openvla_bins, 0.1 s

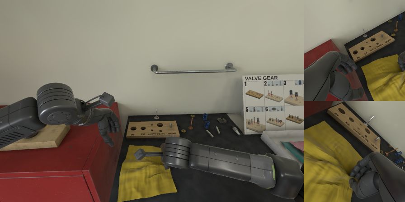R 58 256 552, 4 88 48, 0 -48 88, 0, tips 16 41 120, 21 54 124, 4 57 122, -13 56 121, -28 58 110. L -130 118 479, 28 85 45, -5 48 -88, 48, tips 15 -15 124, 21 -78 125, 4 -78 125, -13 -78 121, -28 -81 110. Base. Head 9 20. Camera 504, -2 -88 -48

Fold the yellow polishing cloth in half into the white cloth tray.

128 128 128 128 128 128 0 128 130 127 127 126 128 128 126 127 128 127 128 128 127 127 128 128 128 128 128 128 127 128 128 128 128 128 128 128 128 128 128 128 128 128 128 128 128 128 128 128 128
